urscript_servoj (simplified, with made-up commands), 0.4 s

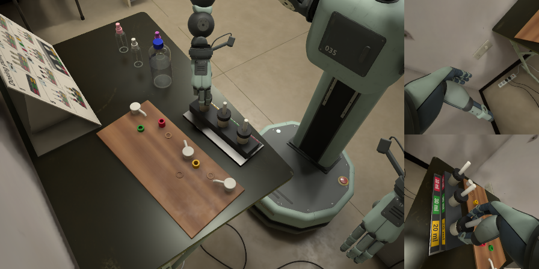R joints 145 72 30 131 40 -3 -79, 400 -234 99, -3 0 -100, 71 71 -2, 34, tips 13 16 105, 20 63 106, 5 62 105, -8 36 47. L joints 151 55 43 119 60 1 -32, 486 281 216, 0 0 -100, -100 0 0, 81, tips 13 10 103, 18 -89 104, 3 -89 105, -11 -90 102. Torso joints 630. Base. Camera 845 209 827, -39 -40 -83, -73 69 1
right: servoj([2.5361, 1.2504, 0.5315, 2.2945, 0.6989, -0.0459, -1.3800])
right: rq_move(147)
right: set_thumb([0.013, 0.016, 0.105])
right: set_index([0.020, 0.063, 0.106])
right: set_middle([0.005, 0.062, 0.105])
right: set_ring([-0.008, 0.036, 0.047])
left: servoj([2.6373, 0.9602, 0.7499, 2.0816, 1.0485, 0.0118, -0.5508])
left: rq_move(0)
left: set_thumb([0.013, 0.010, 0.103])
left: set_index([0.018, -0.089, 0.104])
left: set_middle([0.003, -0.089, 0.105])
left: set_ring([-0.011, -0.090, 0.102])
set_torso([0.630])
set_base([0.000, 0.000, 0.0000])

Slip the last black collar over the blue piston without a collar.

right: rq_move(131)
right: set_thumb([0.012, 0.013, 0.105])
right: set_index([0.020, 0.066, 0.106])
right: set_middle([0.005, 0.065, 0.105])
set_base([0.000, 0.000, -0.0002])
